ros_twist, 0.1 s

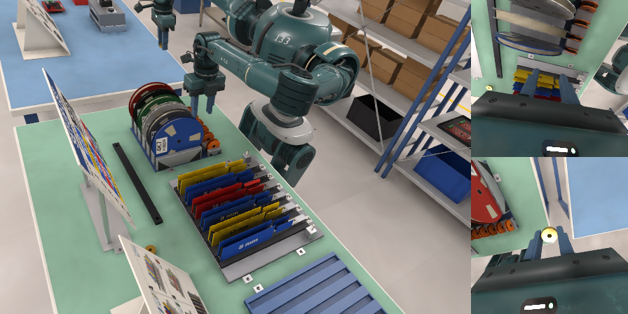R 319 -370 217, 0 0 -100, -1 -100 0, 29. L 370 59 205, 0 0 -100, -100 -2 -1, 40. Base. Camera 794 794 783, -47 -59 -66, -85 51 14

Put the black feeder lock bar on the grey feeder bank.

right_twist: {linear: {x: 0.000, y: 0.000, z: 0.000}, angular: {x: 0.00, y: 0.00, z: 0.00}}
right_gripper: {position: 0.000}
left_twist: {linear: {x: 0.184, y: 0.004, z: -0.100}, angular: {x: 0.00, y: 0.00, z: 0.00}}
left_gripper: {position: 0.040}
cmd_vel: {linear: {x: 0.000, y: 0.000}, angular: {z: 0.00}}
